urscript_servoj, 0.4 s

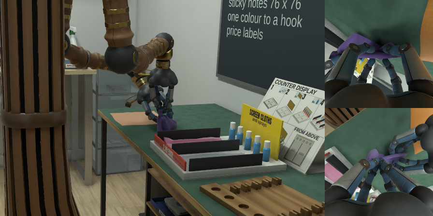R joints -5 5 -46 95 5 -94 31, 421 138 117, 4 8 -100, 94 34 6, 0, tips 0 -9 181, 8 1 183, -2 10 183, -13 3 181. L joints 8 -16 13 94 49 -75 -98, 466 214 52, 35 -60 -72, -27 67 -69, 40, tips 0 30 179, 29 0 178, 0 -30 179, -29 0 179. Torso joints 643. Base. Camera -238 -1598 548, 35 91 -23, 94 -35 4
servoj([-0.0808, 0.0863, -0.7997, 1.6628, 0.0830, -1.6342, 0.5410]) # right
rq_move(255) # right
set_thumb([0.000, -0.009, 0.181]) # right
set_index([0.008, 0.001, 0.183]) # right
set_middle([-0.002, 0.010, 0.183]) # right
set_ring([-0.013, 0.003, 0.181]) # right
servoj([0.1344, -0.2762, 0.2248, 1.6376, 0.8514, -1.3126, -1.7044]) # left
rq_move(203) # left
set_thumb([0.000, 0.030, 0.179]) # left
set_index([0.029, 0.000, 0.178]) # left
set_middle([0.000, -0.030, 0.179]) # left
set_ring([-0.029, 0.000, 0.179]) # left
set_torso([0.643])
set_base([0.000, 0.000, 0.0000])

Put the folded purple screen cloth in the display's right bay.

set_thumb([0.000, 0.016, 0.164]) # right
set_index([-0.031, 0.000, 0.157]) # right
set_middle([0.000, -0.027, 0.157]) # right
set_ring([0.022, 0.000, 0.157]) # right
servoj([0.1353, -0.2682, 0.2301, 1.6244, 0.8522, -1.3136, -1.7130]) # left
rq_move(225) # left
set_thumb([0.000, 0.021, 0.179]) # left
set_index([0.022, 0.000, 0.179]) # left
set_middle([0.000, -0.021, 0.179]) # left
set_ring([-0.020, 0.000, 0.179]) # left
set_base([0.000, 0.000, -0.0004])
